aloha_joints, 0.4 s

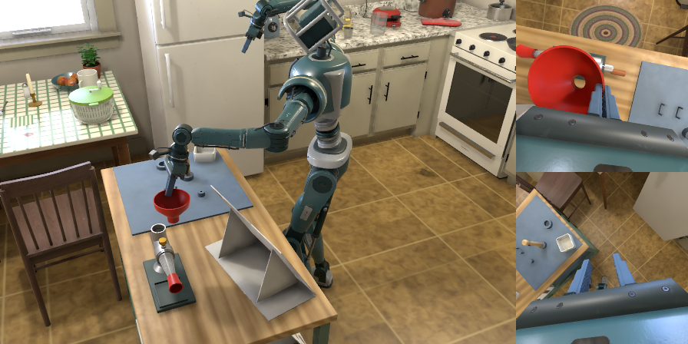R joints -19 130 44 115 -65 69 41, 436 -235 464, 42 6 -91, 15 -99 0, 40. L joints 60 92 -57 76 -102 76 23, 386 699 278, 21 29 -93, 62 -78 -10, 3. Torso joints 476. Base. Camera -336 1920 1248, 26 -80 -54, -95 -31 0
[1.040, 1.614, -0.999, 1.335, -1.786, 1.330, 0.400, 0.03, -0.332, 2.272, 0.760, 2.008, -1.127, 1.208, 0.720, 0.36, 0.476, 0.000, 0.000, 0.000]

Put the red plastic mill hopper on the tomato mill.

[1.039, 1.614, -0.996, 1.320, -1.785, 1.331, 0.393, 0.00, -0.332, 2.272, 0.759, 2.008, -1.127, 1.208, 0.720, 0.36, 0.476, 0.000, 0.000, 0.000]
